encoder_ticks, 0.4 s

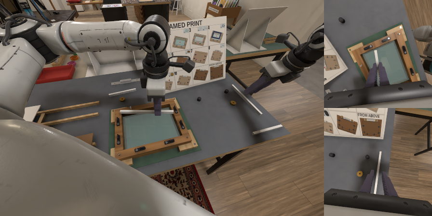R joints 98 20 -103 50 -73 69 -13, 679 -153 61, 24 20 -95, 65 -76 0, 30. L joints 95 46 -87 118 -83 94 8, 386 171 66, -1 0 -100, -90 -44 1, 8. Torso joints 306. Base. Camera 139 34 420, 58 28 -77, 44 -90 0
3166,2278,871,2614,1214,2838,1899,30,3126,2572,1062,3391,1098,3122,2142,8,306,0,0,2048

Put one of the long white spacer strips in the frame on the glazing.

3166,2278,871,2615,1214,2838,1899,30,3104,2574,1049,3393,1071,3104,2140,7,306,0,0,2048
